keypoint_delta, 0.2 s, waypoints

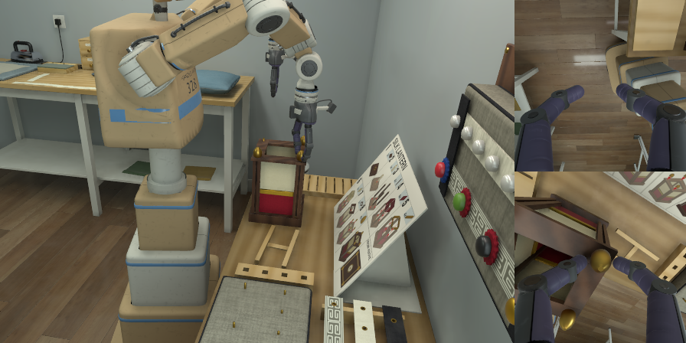R 134 441 1039, 0 100 -1, 26 0 -96, 29, tips 0 -23 146, 0 23 146. L 74 383 1465, 0 100 1, -15 1 -99, 37, tips 0 27 146, 0 -26 146. Base. Camera 668, 1 43 90, 100 -3 0

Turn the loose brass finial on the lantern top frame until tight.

R500500499483500486520501518t500504500i500496500 L500500500499500495501500504t500500500i500500500 B500500500
